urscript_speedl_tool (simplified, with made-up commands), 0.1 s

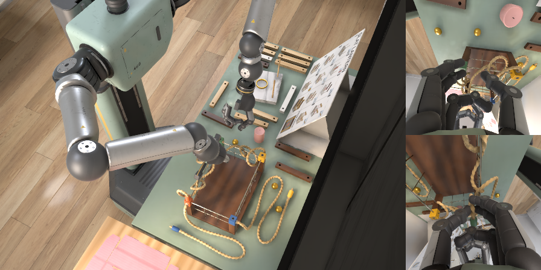R -32 1270 703, 10 91 40, -89 -10 44, 2, tips 0 -12 145, 23 1 142, 0 8 146, -23 -21 97. L 35 1271 824, -22 94 -26, 90 9 -43, 27, tips 0 23 145, 23 -24 146, 0 -21 147, -23 22 97. Base. Camera 1442, -5 85 52, 100 6 0

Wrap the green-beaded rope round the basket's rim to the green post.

right: speedl(in_tool([0.010, -0.026, 0.148, -0.43, 0.12, 0.20]), a=5)
right: rq_move(255)
right: set_thumb([0.000, 0.000, 0.000])
right: set_index([0.000, 0.000, 0.000])
right: set_middle([0.000, 0.000, 0.000])
right: set_ring([0.000, 0.000, 0.000])
left: speedl(in_tool([0.057, -0.058, 0.113, 0.00, 0.00, 0.00]), a=5)
left: rq_move(201)
left: set_thumb([0.000, 0.000, 0.000])
left: set_index([0.000, 0.000, 0.000])
left: set_middle([0.000, 0.000, 0.000])
left: set_ring([0.000, 0.000, 0.000])
set_base([0.000, 0.000, 0.00])
